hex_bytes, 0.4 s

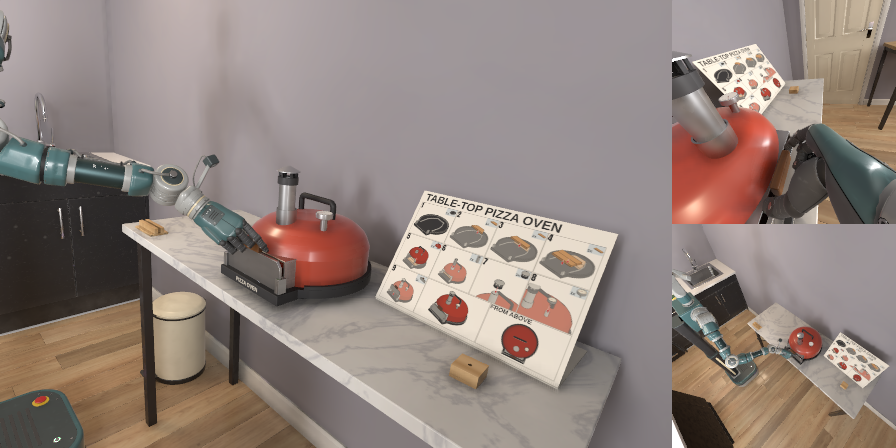R -170 299 868, 49 70 52, 72 1 -69, 51, tips 15 2 124, 15 92 125, 6 43 74, -10 40 65, -22 40 59. Base. Camera 1284, 2 26 96, 100 -9 0

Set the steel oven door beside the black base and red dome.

7F9800618800800800794800800800800800800800800800800800800800800800800800800
